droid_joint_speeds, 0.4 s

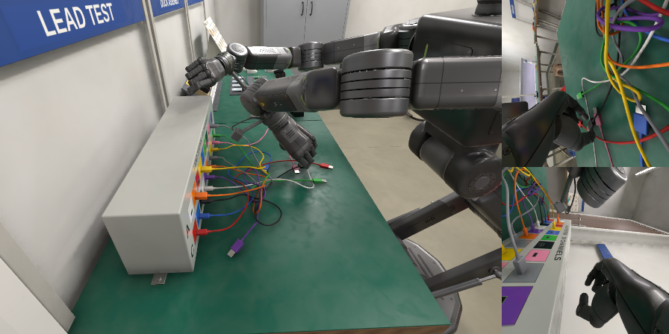R joints 79 34 -65 67 135 -30 -120, 728 -100 194, 84 34 -42, -17 91 38, 6, tips 17 32 106, 18 62 108, 6 43 74, -10 40 66, -21 39 59. L joints 99 6 -112 68 129 -101 165, 412 8 25, -40 -42 -81, 51 -84 18, 12, tips 15 -28 125, 15 -65 125, 6 -44 74, -10 -40 66, -21 -39 60. Torso joints 223. Base. Camera 572 622 431, -2 -83 -56, -100 4 -2

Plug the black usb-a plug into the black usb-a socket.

[0.00, 0.00, 0.00, -0.01, 0.00, 0.00, 0.00, 0.94, 0.000, 0.000, 0.000, 0.000, 0.000, 0.000, 0.000, 0.000, 0.000, 0.000, 0.000, 0.000, 0.000, 0.000, 0.000, -0.04, -0.01, -0.01, -0.02, -0.03, 0.02, -0.02, 0.87, 0.000, 0.000, 0.000, 0.000, 0.000, 0.000, 0.000, 0.000, 0.000, 0.000, 0.000, 0.000, 0.000, 0.000, 0.000, 0.000, 0.000, 0.000, 0.000]
